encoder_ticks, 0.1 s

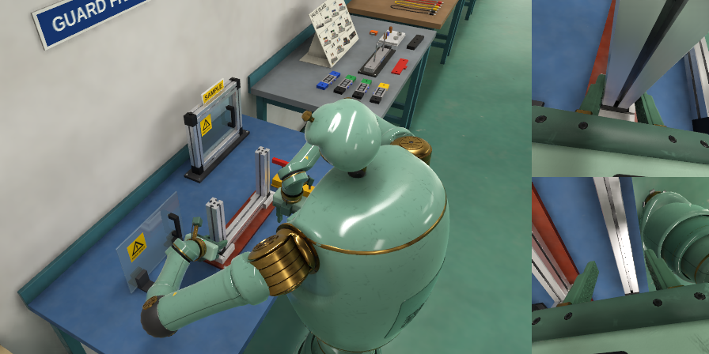R joints 90 29 -112 124 -135 88 -33, 332 -99 136, 2 -1 -100, -96 -28 -1, 67. L joints 50 44 -77 90 -79 32 108, 479 94 82, 24 -79 -56, -96 -28 0, 40. Torso joints 358. Base. Camera -331 645 1201, 54 -52 -66, -70 -72 -1
3070,2378,779,3454,507,3049,1669,67,2617,2552,1176,3072,1145,2407,3279,40,358,0,0,2048

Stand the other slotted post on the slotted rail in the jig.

3070,2379,779,3454,508,3049,1669,67,2616,2549,1175,3070,1144,2406,3279,64,358,0,0,2048
